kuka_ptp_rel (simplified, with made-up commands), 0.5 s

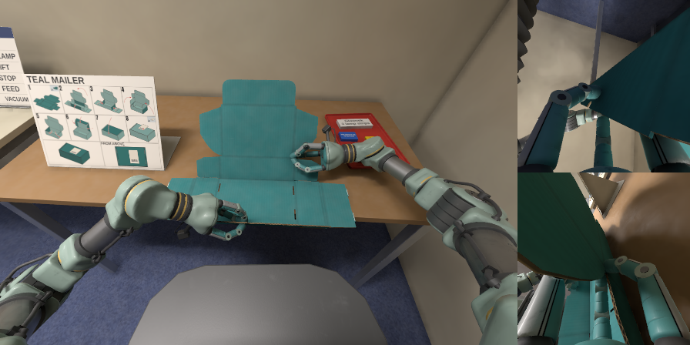R joints 59 35 -68 56 -51 82 -121, 595 -116 875, 4 99 -16, -2 -16 -99, 0, tips 0 -9 143, 7 3 142, -6 -1 140. L joints 29 38 -38 131 -134 84 87, 384 41 854, 15 -76 -64, 71 53 -46, 0, tips 0 4 145, 10 -6 144, -4 -4 146. Torso joints 306. Base. Head -1 47. Camera 105 -1 1340, 68 -1 -73, -1 -100 0

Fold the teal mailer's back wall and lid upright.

R: PTP_REL {A1 -0.32, A2 1.43, A3 -1.77, A4 2.54, A5 2.96, A6 -3.12, A7 0.29}
R: SET_thumb({thumb_x 0.0, thumb_y -13.3, thumb_z 9.1})
R: SET_index({index_x 18.2, index_y 9.8, index_z 17.0})
R: SET_middle({middle_x -16.0, middle_y 6.3, middle_z 13.3})
L: PTP_REL {A1 6.35, A2 -2.55, A3 -1.39, A4 -11.09, A5 9.73, A6 7.81, A7 -0.86}
L: GRIP(33.5)
